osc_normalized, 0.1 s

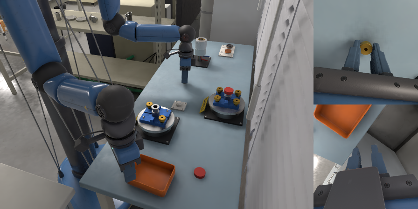R 433 -359 133, 0 -1 -100, 73 -68 0, 24. L 407 274 30, 0 0 -100, -26 97 0, 24. Base. Camera 654 -668 643, -31 72 -62, 93 36 -4

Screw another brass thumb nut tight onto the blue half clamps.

[0.000, 0.000, 0.000, 0.000, 0.000, 0.000, 0.48, 0.011, -0.096, 0.053, 0.000, 0.000, 0.097, 1.00, 0.000, 0.000, 0.000]
